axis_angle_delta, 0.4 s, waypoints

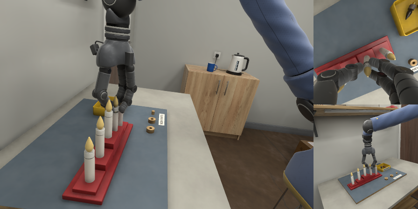R 827 -69 982, 0 0 -100, -55 -84 0, 9, tips 0 -16 177, 15 16 178, -15 15 178. Camera 738 411 1198, -5 -92 -38, -99 1 12

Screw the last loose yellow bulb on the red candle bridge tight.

position: 0.2 -0.2 0.0; rotation: -0.01 0.01 -1.00 47.1; gripper: 0.0; thumb: 0.0 1.1 -0.4; index: 0.0 -0.9 -0.3; middle: 0.0 -0.8 -0.3
